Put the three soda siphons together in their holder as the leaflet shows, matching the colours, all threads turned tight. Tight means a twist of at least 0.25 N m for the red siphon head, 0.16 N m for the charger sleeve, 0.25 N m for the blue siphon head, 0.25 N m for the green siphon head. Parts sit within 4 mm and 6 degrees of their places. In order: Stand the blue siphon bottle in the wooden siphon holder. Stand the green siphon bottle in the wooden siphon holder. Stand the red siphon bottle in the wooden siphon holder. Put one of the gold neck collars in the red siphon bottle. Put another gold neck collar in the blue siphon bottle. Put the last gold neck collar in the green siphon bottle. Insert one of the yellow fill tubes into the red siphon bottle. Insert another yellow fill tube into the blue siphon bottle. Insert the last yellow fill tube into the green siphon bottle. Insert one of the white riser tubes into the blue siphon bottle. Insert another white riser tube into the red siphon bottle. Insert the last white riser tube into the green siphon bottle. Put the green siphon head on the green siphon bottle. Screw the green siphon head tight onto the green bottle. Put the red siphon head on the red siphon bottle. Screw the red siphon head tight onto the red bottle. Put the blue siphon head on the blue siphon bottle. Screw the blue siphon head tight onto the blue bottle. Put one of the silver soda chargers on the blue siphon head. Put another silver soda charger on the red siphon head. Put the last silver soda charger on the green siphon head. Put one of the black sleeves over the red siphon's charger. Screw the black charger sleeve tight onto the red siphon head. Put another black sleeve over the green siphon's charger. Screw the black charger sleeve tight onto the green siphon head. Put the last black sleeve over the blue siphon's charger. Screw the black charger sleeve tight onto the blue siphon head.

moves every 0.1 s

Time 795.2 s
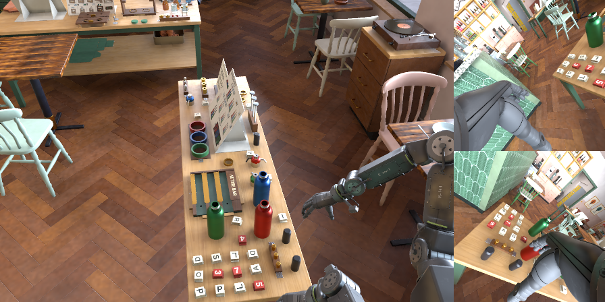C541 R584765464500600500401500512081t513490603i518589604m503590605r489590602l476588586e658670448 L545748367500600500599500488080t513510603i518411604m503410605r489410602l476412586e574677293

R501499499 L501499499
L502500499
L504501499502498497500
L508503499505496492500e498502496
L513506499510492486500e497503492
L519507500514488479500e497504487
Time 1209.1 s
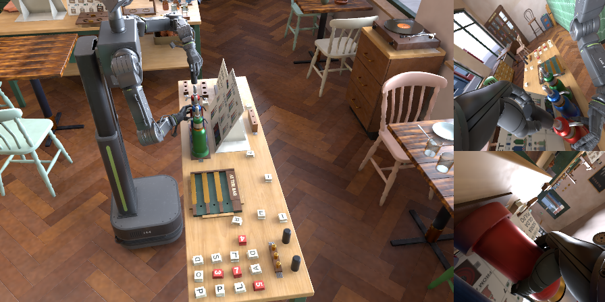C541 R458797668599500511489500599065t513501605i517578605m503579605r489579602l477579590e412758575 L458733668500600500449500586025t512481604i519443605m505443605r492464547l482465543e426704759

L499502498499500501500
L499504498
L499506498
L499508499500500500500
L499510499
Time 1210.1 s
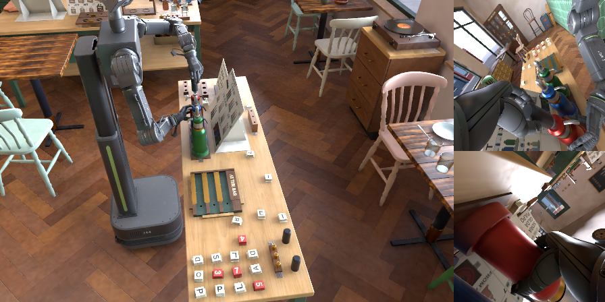C541 R458797668599500511489500599065t513501605i517578605m503579605r489579602l477579590e412758575 L458745668499600499449500586025t512481604i519443605m505443605r492464547l482465543e424710759

L498521500
L498515499
L499511499
L499507499
hold
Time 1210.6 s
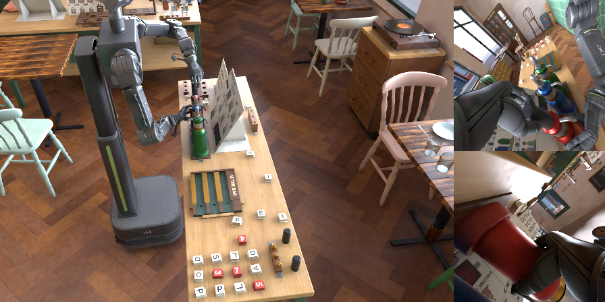C541 R458797668599500511489500599065t513501605i517578605m503579605r489579602l477579590e412758575 L458750668500600499449501586025t512481604i519443605m505443605r492464547l482465543e423714759

hold
hold
L499499500500516500500t502481494i499510497m500509497
L499500500500533500500t502479493i499511497m500510496
L499500500500550500500
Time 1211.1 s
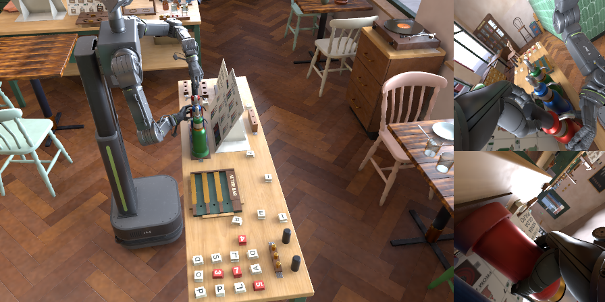C541 R458797668599500511489500599065t513501605i517578605m503579605r489579602l477579590e412758575 L458751668499600500467500594024t514480604i519442605m505443605r492464547l482465543e423713759

L499500500500562500500
L499499500499569500500t500480494i499512497
L499499500499573501500e534482467
L499499499498575501500e540467460
L499499500499574501500e542453454
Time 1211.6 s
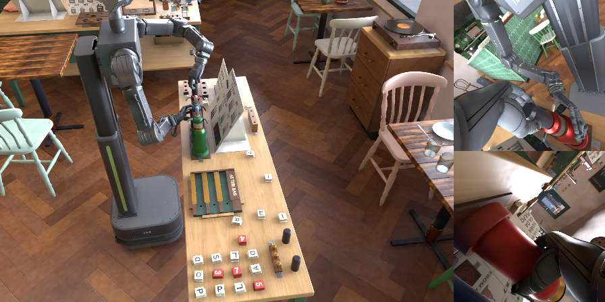C541 R458797668599500511489500599065t513501605i517578605m503579606r489579602l477579590e412758575 L458751668500600501557500582024t513480604i519442605m505443605r492464547l482465543e433707749

L499499500499568501500e539441450
Re501500500 L499499500500558501500t500485496i499509498m500508498e532433449
L500499501500540500500t500495499i500503499m500503499e521446460
Rt501524499r501495501l501498501 Lt501500500i500499500m500499500
Lt500501500i500498500m500498500
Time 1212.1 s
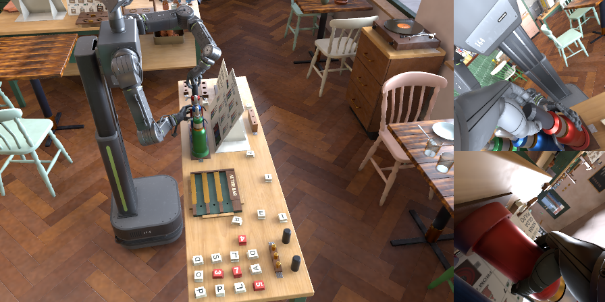C541 R458797668599500511489500599065t513501605i517579605m503579606r489579602l477579590e412758575 L458751668499600500594501533027t513481604i520441605m505441605r492464547l482465543e444687733

Lt500501500i500498500m500498500
Lt500502500i500498500m500498500
Rr500496500 Lt500505500i500495500m500495500r500501501l500500501
Lt500508500i500492500m500490499r500500503l501502502
Lm500493500r500501503l500502504
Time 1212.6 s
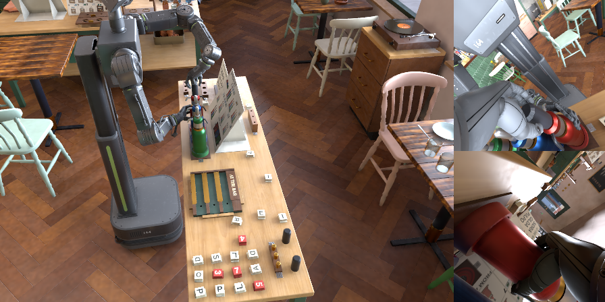C541 R458797668599500511489500599065t513501605i517578605m503579606r489579602l477579590e412758575 L458751668499600500595500532041t513487604i520434605m505433605r492464549l482466544e445685732

Lr500501506l500501503
hold
Lr500501504l500500501
L499499500500498500500r500500502l500500501
L499500499502485497500r500500501l500500501e496486507
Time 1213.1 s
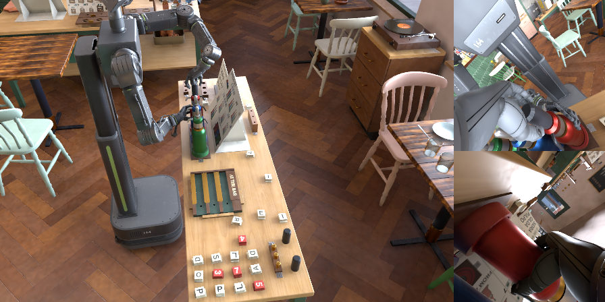C541 R458797668599500511489500599065t513501605i517578605m503579606r489579602l477579590e412758575 L458751668500600501594500534046t513490604i520432605m505431605r492466555l482467547e445685732

L499500498504469493500l501500501
L499500498507451490500l501500501
L498499498510439489500l500500501e484465523
L498499498512432489500l500500502
L499499497513429491500e487439491
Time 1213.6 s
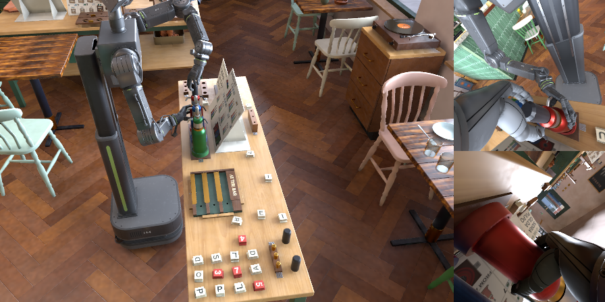C541 R458797668599500511489500599065t513501605i517578605m503579606r489579602l477579590e412758575 L458751668508598518549481585046t513490604i520432605m505431605r492466555l482467549e440674739

L500499496515428494500e490434471
L501499497516427497500e493443462
L501499498516427501500e497463465
L502500499515427503500e502486477
L503500499512427505500e506507493
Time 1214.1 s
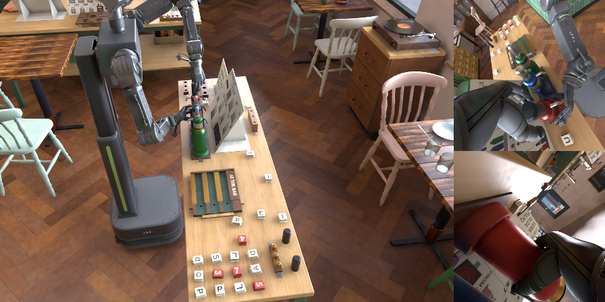C541 R458797668599500511489500599065t513501605i517578605m503579606r489579602l477579590e412758575 L458751668480591536459459582046t513490604i520432605m505431605r492466555l482467550e438655727

L504500500509427505500e508524508
L503500502505426504500e506523513
L502500504503426502500
L501500504501427500500e501507506
L500499504501427500500e501506504
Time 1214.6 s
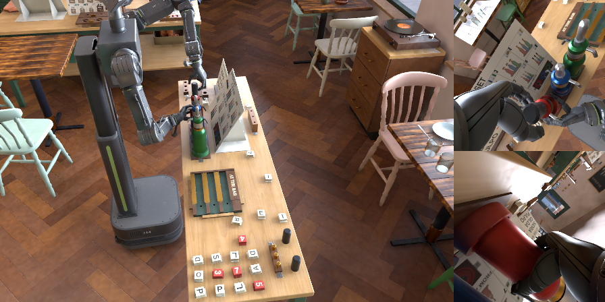C541 R458797668599500511489500599065t513501605i517578605m503579606r489579602l477579590e412758575 L458751668453588505412453509046t513490604i520432605m505431605r492466555l482467550e440661730

L499499503501427499500e501503501
L498499504500427500500
L497500504500427499500
L496500503500427500500e503507499
L496500502501427500500
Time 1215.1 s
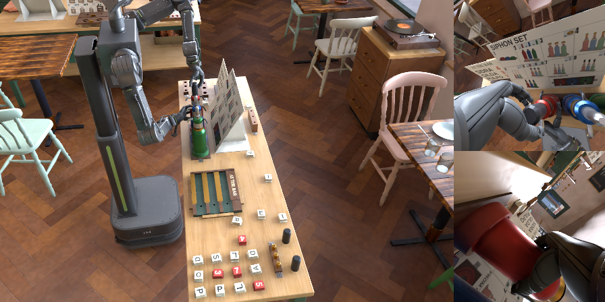C541 R458797668599500511489500599065t513501605i517578605m503579606r489579602l477579590e412758575 L458751668470588463445452431046t513490604i520432605m505431605r492466555l482467550e440662730

L495500502501429500500t500497500i500503500m500503500
L494500500501441501500t500495500i500505500m500505500e500486482
L494500499501453501500t500495500i500505500m500505500e490451450
L496499500501462500500t500496500i500505500m500505500e481434430
L500498501501472499500t500496500i500501500m500505500e479444435
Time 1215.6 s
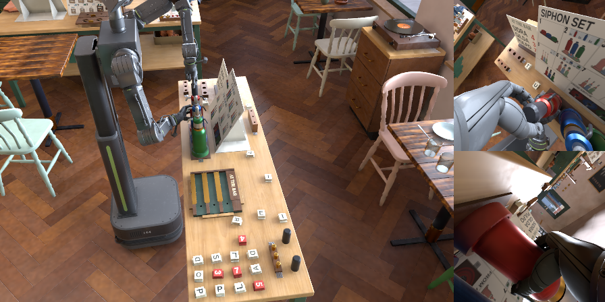C541 R458797668599500511489500599065t513501605i517578605m503579606r489579602l477579590e412758575 L457752668501588453505453412035t513485604i520437605m505437606r492466555l482467550e439652719

Lt500496500i500499500m500506500
L502498503500492499500t500501500i500499500m500506500
Lt501495499i500504499m500503498
Rt499524499i501486501m500494499r500495501 Lt502485497i499508499m500507497r500500498l500500498
Lt503476494i499511498m499510496
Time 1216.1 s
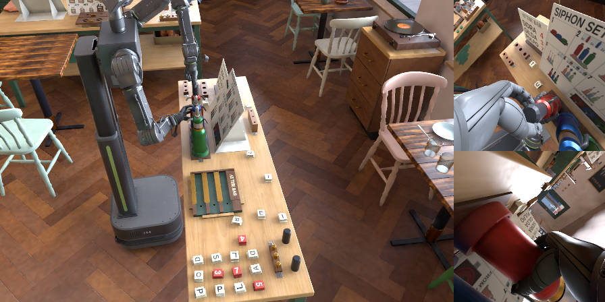C541 R459797668599500511489500599065t513501605i518578605m503579605r489579602l477579590e413758575 L458751668507588454514453413032t512484604i520439605m505439605r492466554l482467549e435644709

Li499510498m499511496r500500498l501500498
Rr500496501 Li499511498m499513496r500500498l501499498
Lr500500498
L500499500499510500500r500500498l500500498e504506511
Rt500524499r500497500 L501499499499527500500r500500498l500500498e509517529
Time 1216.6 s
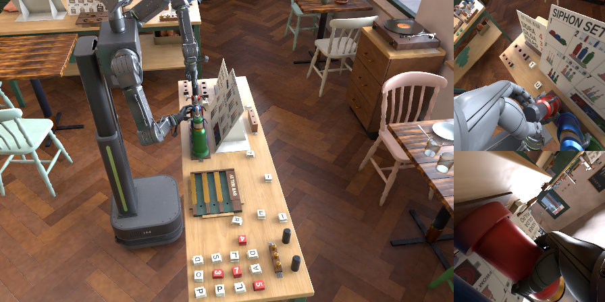C541 R459797668599500511489499599065t513501605i518579605m503579605r489580603l477579590e413758575 L458751668504589454509454412031t512483604i520439605m504439605r492466551l482466546e435645709

L502499499499547500500e514534549
L503499499499563500500m501512496r500500498l500500498e516551562
L504499499498573499500e512551558
L505499499498577499500
L504500497498579499500t501479494r500499498l500499499
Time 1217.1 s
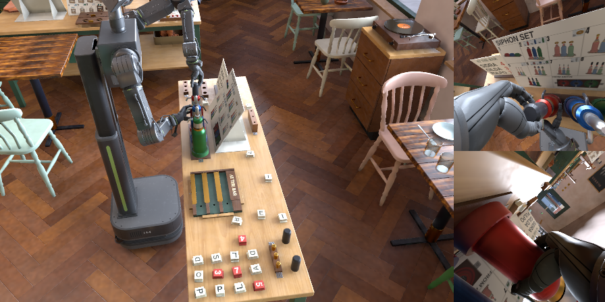C541 R459797668599500511489499599065t513501605i518578605m503579605r489579603l477579590e412758575 L458751668466588468438453437031t514482604i521439605m505440606r492466549l482466544e440659727

L502500495498580500500
L500499494499581500500e500513512
L499500495499581500500e500511509
L498500496499581501500e501511507
L497499496499581501500t500479494r499499499e502513506
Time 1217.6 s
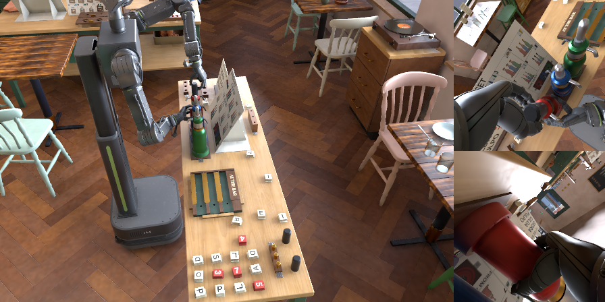C541 R458797668599500511489499599065t513501605i518578605m503579605r489579602l477579590e412758575 L458751668456588515416453527031t514482604i521439605m505440606r492465547l482465543e441665732

L496499496499581501500e503515505
L496499497500581501500e504517504
L495500497500581501500e505518501
L494500499500581501500e505519500
L494500500500581501500e504517501
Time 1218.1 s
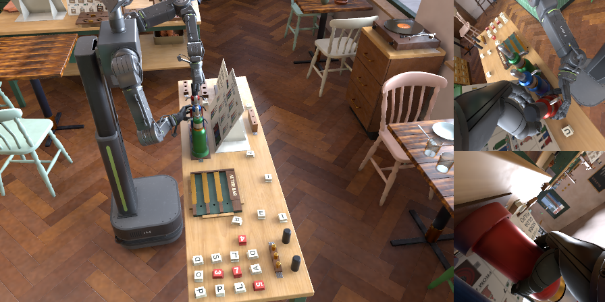C541 R458797668599500511489499599065t513501605i518579605m503579605r489580602l477579590e412758575 L458752668493588546486453587031t513482604i521439605m505439606r491464547l482465543e442671733

L493499501501581501500e504517500
L494499502501581500500e504514497
Rt501524499i499486500r501496501l501498501 L495499503501581500500e504507493
L496500504501582500500e503504494
L496500505502582500500e503502493
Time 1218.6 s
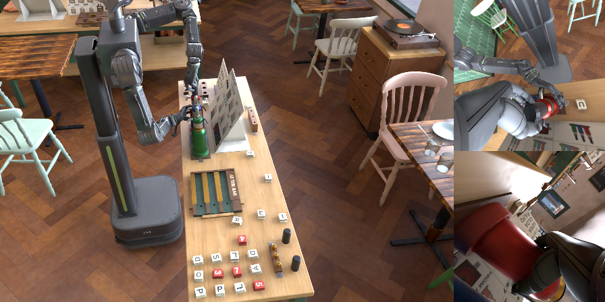C541 R458797668599500511489500599065t512501605i518579605m503579605r490580603l477579590e412758575 L458752668538589526572454552031t513482604i521439605m505439606r491464547l482465543e443675733

Rr500497500l501498501 L497500505502581500500e502494492
L498499505502581499500e500481490
L500499505501576499500e499480490
L500499505501569499500t500481495e499486494
L501499504501552499500t500491498i499506499m500506498e499493497
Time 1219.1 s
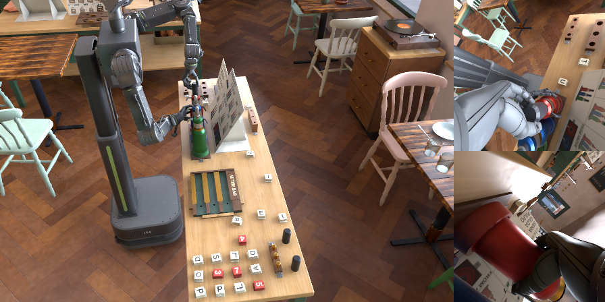C541 R459797668599500511489500599065t512501605i518579605m503579605r490580602l477579590e412758575 L458752668542589480582454465031t512482604i521439605m505439606r491464547l482465543e443672730

L501499503501532498500t501500500i500499500m500499500
Lt501501500
Lt500501500i500498500m500498500
Lt500502500i500498500m500498500
Lt500503500i500497500m500497500
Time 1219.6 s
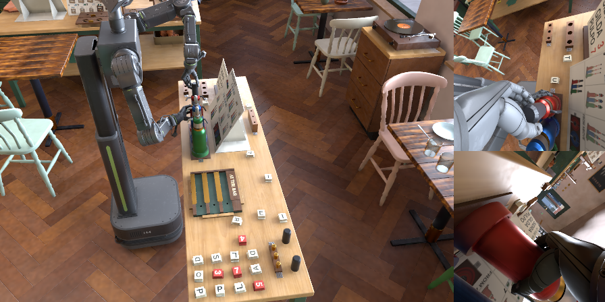C541 R458797668599500511489500599065t513501605i518579605m503579605r490580602l477579590e412758575 L458751668538588473572453449037t512485604i521436605m504436606r491464547l482465543e443671730

Lt500504500i500497500m501495500r500502502l500501503
Lr500501505
Rt502523499r500496500 Li499499500r500501504l501502503
Lm500500499l501501504
L498500499500490500500t501500500m500501500r500500502
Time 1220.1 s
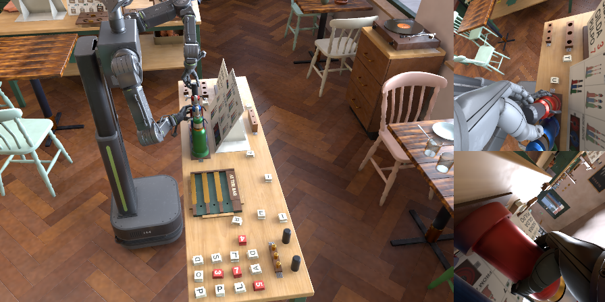C541 R458797668599500511489500599065t513501605i518579605m503579605r489580602l477579590e412758575 L458751668539588473573453450043t512488604i520433605m505432605r491466552l482468548e443670730

L498500498500473500500m500501500
L497500497500453500500r500500502l500500501e501499497
L498500496500437500500r500500502l500500501
L499499495500427500500e500494496
L499499495500422500500r500500502e499492496
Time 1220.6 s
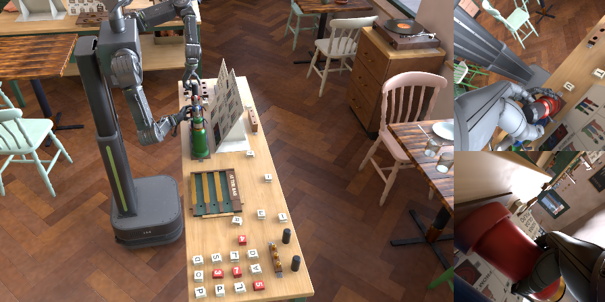C541 R458797668599500511489500599065t513501605i518579605m503579605r489580602l477579590e412758575 L458752668547588505588453509043t513488604i520433605m505432605r491466554l482467550e443670729

L500499495500420500500e499499501
L501499496500419500500
L502499497499419500500
L503499497499419500500
L503500498499419500500e497495505
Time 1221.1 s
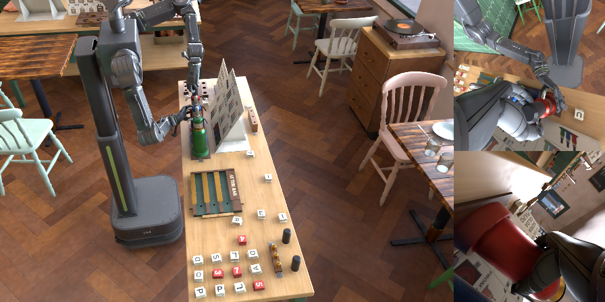C541 R458797668599500511489500599065t513501605i518579605m503579605r489580602l477579590e412758575 L458752668517588545531452582043t513488604i520433605m505432605r491466556l482467550e443668729

L503500498499419500500
L504499500500419500500
L504499501500419500500e496490502
L503499502500419499500e496491502
L503499502500419499500
